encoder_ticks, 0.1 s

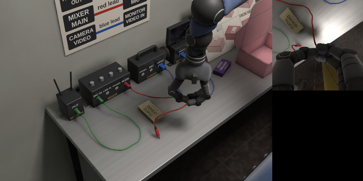R joints 117 29 -116 133 -65 9 -49, 544 -86 147, 0 1 -100, -52 -86 -1, 0, tips 0 -10 159, 15 5 160, -15 4 160. Torso joints 703. Base. Camera -38 434 903, 64 -35 -68, -48 -88 0
3380,2383,727,3560,1308,2152,1492,0,0,-10,159,15,5,160,-15,4,160,703,0,0,2048

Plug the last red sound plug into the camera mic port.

3355,2409,693,3555,1317,2111,1488,0,0,-6,156,15,2,158,-15,1,158,704,0,0,2048
